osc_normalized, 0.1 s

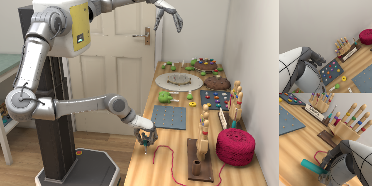R 540 -366 53, 3 7 -100, 97 22 4, 12, tips 16 35 134, 26 63 135, 7 63 135, -11 43 66. L 556 84 440, 0 0 -100, -100 0 0, 104, tips 9 10 133, 25 -112 135, 6 -113 135, -11 -113 131. Base. Camera 720 -1289 731, -20 88 -43, 98 22 0

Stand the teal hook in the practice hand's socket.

[0.024, -0.019, 0.073, -0.066, -0.081, 0.055, 1.00, -0.006, 0.000, 0.001, 0.000, 0.000, 0.000, 0.000, 0.000, 0.000, 0.000, 0.006, -0.007, 0.000, 0.000, 0.000, 0.000, 0.000, 0.000, -1.00, 0.000, 0.000, 0.000, 0.000, 0.000, 0.000, 0.000, 0.000, 0.000, 0.000, 0.000, 0.000, 0.000, 0.000, 0.000]
